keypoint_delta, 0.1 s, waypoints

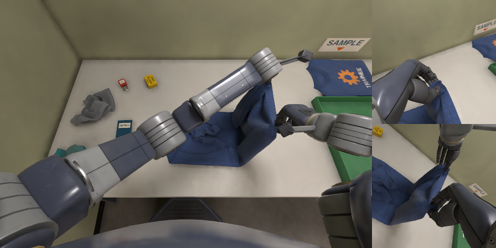R 296 515 254, 0 100 0, 1 0 100, 2, tips 16 42 123, 21 60 126, 4 58 125, -12 52 122, -28 54 109. L 292 515 449, 42 91 0, 0 0 -100, 5, tips 17 -40 122, 21 -61 125, 5 -59 125, -13 -56 122, -28 -57 109. Base. Head 0 62. Camera 821, 0 88 47, 100 0 0

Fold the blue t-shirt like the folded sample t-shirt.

R469514500501499505501499496t502520491i500485495m501493497r500501500l500501500 L471514501499500505499500496t500482492i499513495m500506497r500501500l500500500 B500500500 E498498
